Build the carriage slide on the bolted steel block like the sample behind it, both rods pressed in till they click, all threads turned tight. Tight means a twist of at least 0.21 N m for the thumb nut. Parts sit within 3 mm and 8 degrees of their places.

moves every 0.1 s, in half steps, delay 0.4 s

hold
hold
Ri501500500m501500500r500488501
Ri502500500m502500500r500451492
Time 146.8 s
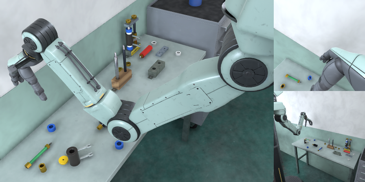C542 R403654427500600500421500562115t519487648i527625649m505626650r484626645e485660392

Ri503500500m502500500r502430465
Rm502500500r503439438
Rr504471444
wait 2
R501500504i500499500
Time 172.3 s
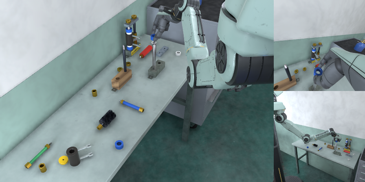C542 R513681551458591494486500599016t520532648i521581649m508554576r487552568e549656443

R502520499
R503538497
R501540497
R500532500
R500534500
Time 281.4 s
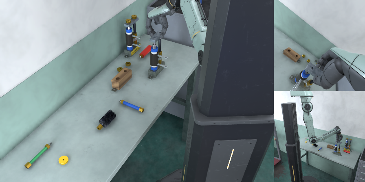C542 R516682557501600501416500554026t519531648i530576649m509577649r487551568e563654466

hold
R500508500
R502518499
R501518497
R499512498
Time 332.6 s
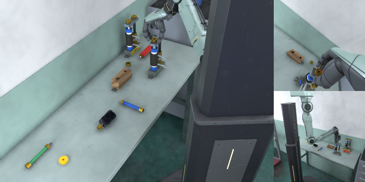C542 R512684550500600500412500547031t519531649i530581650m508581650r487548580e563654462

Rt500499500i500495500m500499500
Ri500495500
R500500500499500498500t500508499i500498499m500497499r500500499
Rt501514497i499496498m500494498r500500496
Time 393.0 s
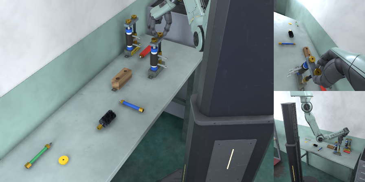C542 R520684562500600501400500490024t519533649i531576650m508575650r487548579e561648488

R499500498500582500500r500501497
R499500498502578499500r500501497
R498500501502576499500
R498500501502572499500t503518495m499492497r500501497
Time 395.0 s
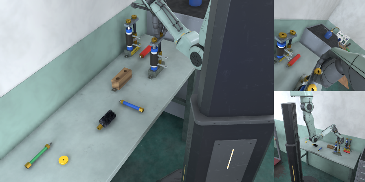C542 R520684562499600500553501585021t520535649i531575649m508575649r487551567e554652469

Ri500501500m500500499
Rt501498500i500503500m500502500
R501500502500488500500t501498500i500503500m500502500
R501500502500452500500i500502500m500502500
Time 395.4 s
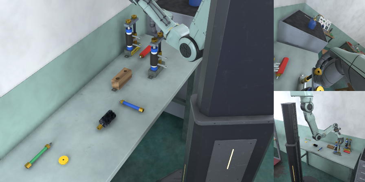C542 R520684563500600500586500550025t519533649i531577650m508577650r487551567e546649477

R502500499500424500500r500499502
R503498497501418502500m500501500r500498506
R501498497501418502500t499500500m500501500r500499506
R500500500501424502500i500501500r500499507
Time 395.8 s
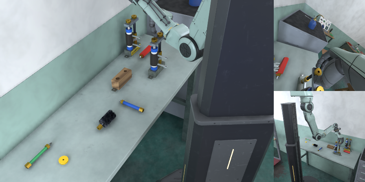C542 R520684563500600500584500553028t520532648i531579649m508579649r487551567e547650477

R500500500501430502500r500499506
R500500500501434502500r500499505
R502500499503436501500r500499503
R502500499503436501500r500500502
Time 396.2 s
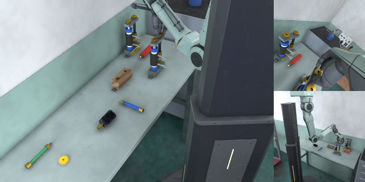C542 R520684562500600499540501592030t520531648i531580649m508580649r487549572e557653465

R500500500501436502500
R501500502500436500500
R501500502500436500500
R500500500498436501500
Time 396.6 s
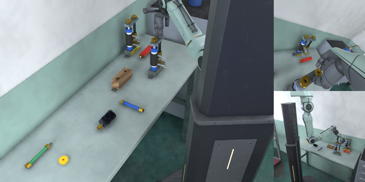C542 R520684563500600499490501599031t519531648i531581649m508580649r487548579e562654460

R500500500498434501500
R500500500501428502500
R500500500501426502500
R501500502498420501500
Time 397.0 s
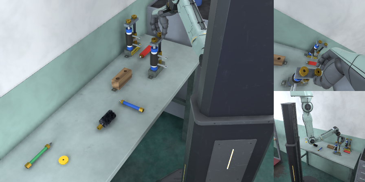C542 R520684563501600500444500583031t519531648i531581649m508580649r487549580e563654462

R501500502497414499500i499501500
R501500502497424499500t500504500i499498500m500497500
R500500500497442499500i500497500m500496500
R499498498498466501500t500504500
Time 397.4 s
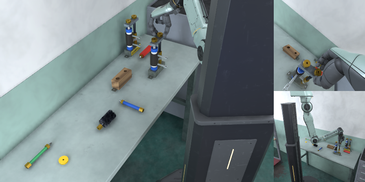C542 R520684562500600501409499542031t519531648i531581649m508580649r487549580e563652473

Rt500499500i500497500m500496500
Ri500497500m500496500
R500500500499500498500i500497501m500496501
Ri500497500m500501500
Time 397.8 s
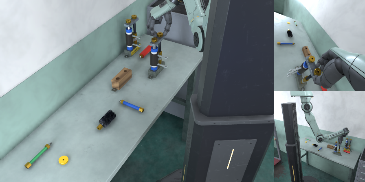C542 R520684563500600500400500493029t519532648i530580649m508579649r487549580e561647489

Ri500496500
R502500499500528500500t500502500i500499500m500498499
R502500499500566500500t501513497i499494498m500492498r500500498
R501500497500584500500t502522494i498490496m500488496r500500496
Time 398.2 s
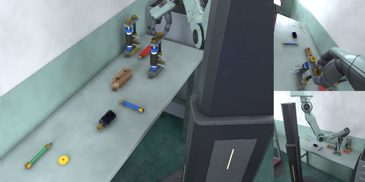C542 R520684563500600500402500483025t519531649i531576650m508575650r487549580e561647491

R501500497502586499500t503529491i497485495m499485494
R500500500502564499500t505531489i497484495m499484493r500500496
R500498500503530501500r500500497
Rr500500497
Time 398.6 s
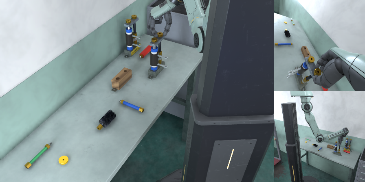C542 R520684563500600499400500498024t519532649i531575650m508575650r487549580e562649484

R500500500500502500500r500501497
Rt507530489i497485494r500501497
hold
R500500500500516500500r500501497
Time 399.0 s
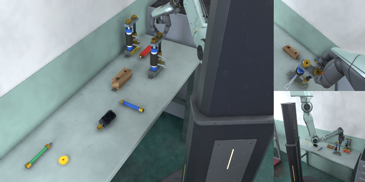C542 R520684563500600499413500549020t517535648i531574650m508573650r487549575e563653471

R500500500499544498500
R499500498499564498500
R499500498502568499500t508530489r500501498
R500500500502566499500
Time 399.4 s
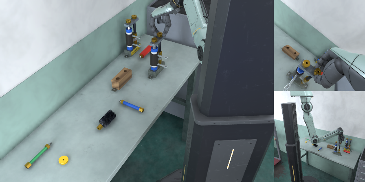C542 R520684563500600500413500550020t517535648i531574650m508573650r487550571e563653471

R500498500500560500500
R497498499500538500500t513530489m499484492
hold
hold
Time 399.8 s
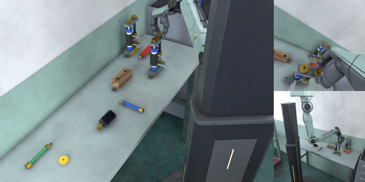C542 R520684563500600499441500580019t514535648i531574649m508573650r487551568e563654463

hold
R500500500500522500500
R500500500500540500500
R500498500500530500500t513530489m499482492
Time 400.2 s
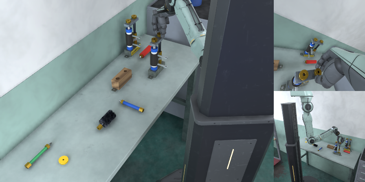C542 R520684563500600500466500594019t515535648i531573649m508574650r487551567e563654460

hold
hold
R500500500499524498500
R500500500499542498500
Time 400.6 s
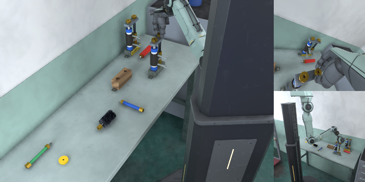C542 R520684563499600500479500598019t516535648i531573649m508574650r487551567e563654459

R500498500500530500500
R500500500500512500500t514531489m498481491
hold
hold
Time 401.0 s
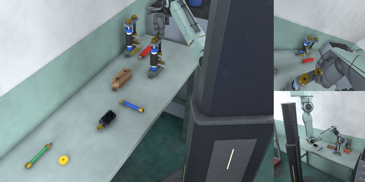C542 R520684563500600500490500599020t516535648i531573649m509574650r487551567e562654460

R500500500500524500500
R500500500500542500500t516531488
R497498499500530500500
R496498500500512500500m500486493
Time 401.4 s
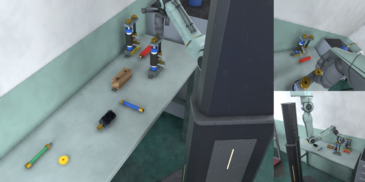C542 R520684563500600500503500600019t516535648i531572649m508574650r487551567e562654460

hold
hold
Rt502516496i499492498m500492497
Rt492500500i501500500m500499500
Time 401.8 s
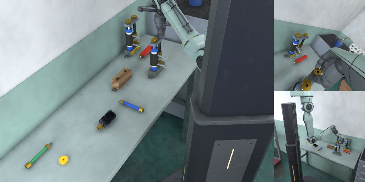C542 R521684563500600500521500598019t516535648i531574649m507571649r487551567e560654462

Rt492499500i500501500m500499500
Rm500500499
Rt497500499i499501500
Rt499500499i500501500m500500499
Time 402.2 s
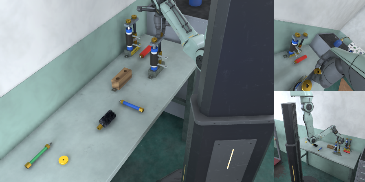C542 R521684563500600500522500598020t524534648i531574650m508572649r487551567e560654462

Rt500496500i500505500m500504500r500500501
Rt501493500i500508500m500510500r500498506
Rt502495501m500511500
Rt502499500m500507500r500499506
Ri500501500m500501500r500499507
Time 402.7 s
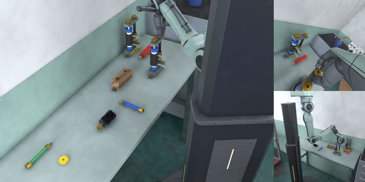C542 R520684563500600500523500597024t517532648i531576650m508575649r487551567e560654462

Rt501502500r500499506
R500490500
R500470500r500500502
R505458496500492500500t500495500i500505500m501504500
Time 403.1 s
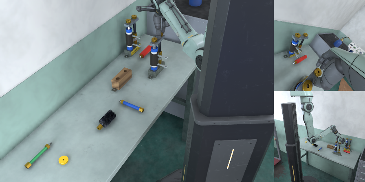C542 R520684563500600500523500597039t519527648i531584650m508585649r487549573e560654462

R512458493499482498500t500492500i500508500m501508500
R519464488499474498500t500492500i500508500m500508500
R523468487500470500500
R523472487500470500500
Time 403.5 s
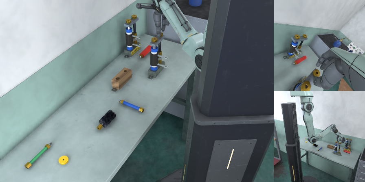C542 R520681563500600500523500597036t519528648i531584650m508584649r487548579e559654463

R521472487500470500500
R519476488498470501500
R515478490498474501500
R512484493500482500500
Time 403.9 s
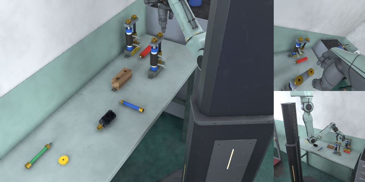C542 R524672560500600500502500600053t519520648i531592650m508592649r487548580e561654461

hold
hold
hold
hold
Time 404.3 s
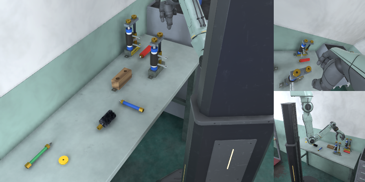C542 R528666558500600500481500598054t519520648i531593650m508593649r487548580e563654460

hold
hold
hold
hold
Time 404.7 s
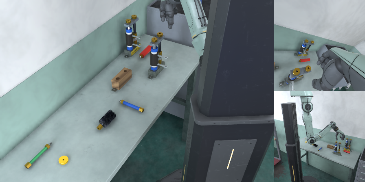C542 R529666557500600500479500598054t519520648i531593650m508593649r487548580e563654460

hold
hold
hold
hold
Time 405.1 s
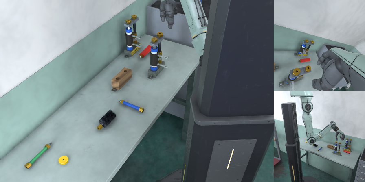C542 R529666557500600500479500598054t519520648i531593650m508593649r487548580e563654460

hold
hold
hold
hold
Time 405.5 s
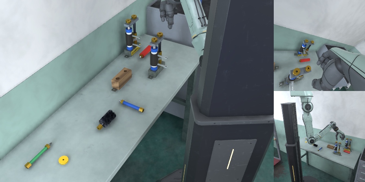C542 R529666557500600500480500598054t519520648i531593650m508593649r487548580e563654460

done
